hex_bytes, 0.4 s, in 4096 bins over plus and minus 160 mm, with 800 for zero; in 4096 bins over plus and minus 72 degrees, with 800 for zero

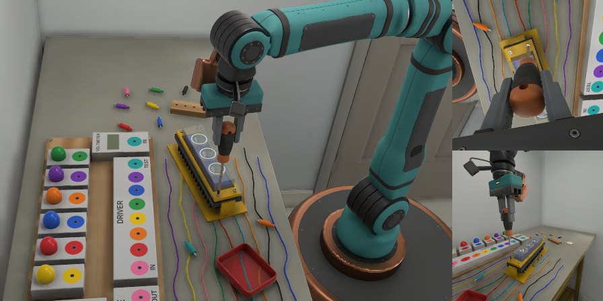R 76 744 901, 0 100 0, -96 0 -30, 30. Camera 971, 7 65 75, 99 -10 0

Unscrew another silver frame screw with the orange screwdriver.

7F681580A803803347CF3
